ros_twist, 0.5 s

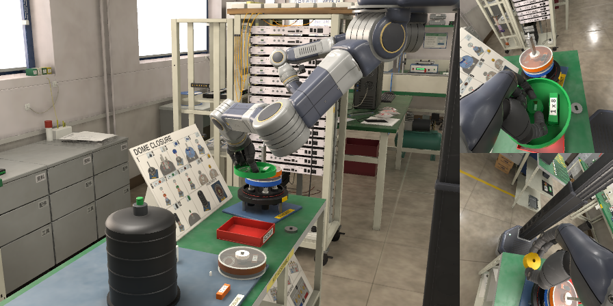R 410 -364 288, 0 0 -100, -95 32 0, 24, tips 15 25 124, 24 64 125, 6 64 125, -10 43 56, -22 42 51. L 422 60 201, -33 -18 -93, -48 88 0, 13, tips 17 -27 107, 17 -65 108, 6 -45 63, -10 -43 56, -22 -42 51. Base. Camera -111 1341 611, 42 -87 -25, -90 -44 0

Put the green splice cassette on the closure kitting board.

right_twist: {linear: {x: 0.000, y: 0.000, z: 0.000}, angular: {x: 0.00, y: 0.00, z: 0.00}}
right_gripper: {position: 0.009}
right_thumb: {thumb_x: -0.002, thumb_y: 0.002, thumb_z: -0.002}
right_index: {index_x: -0.001, index_y: -0.003, index_z: -0.001}
right_middle: {middle_x: 0.000, middle_y: 0.000, middle_z: 0.000}
right_ring: {ring_x: 0.000, ring_y: 0.000, ring_z: 0.000}
right_little: {little_x: 0.000, little_y: 0.000, little_z: 0.000}
left_twist: {linear: {x: -0.055, y: 0.202, z: -0.119}, angular: {x: 0.01, y: 0.00, z: 0.28}}
left_gripper: {position: 0.000}
left_thumb: {thumb_x: 0.000, thumb_y: 0.000, thumb_z: 0.000}
left_index: {index_x: 0.000, index_y: 0.000, index_z: 0.000}
left_middle: {middle_x: 0.000, middle_y: 0.000, middle_z: 0.000}
left_ring: {ring_x: 0.000, ring_y: 0.000, ring_z: 0.000}
left_little: {little_x: 0.000, little_y: 0.000, little_z: 0.000}
cmd_vel: {linear: {x: 0.000, y: 0.000}, angular: {z: 0.000}}
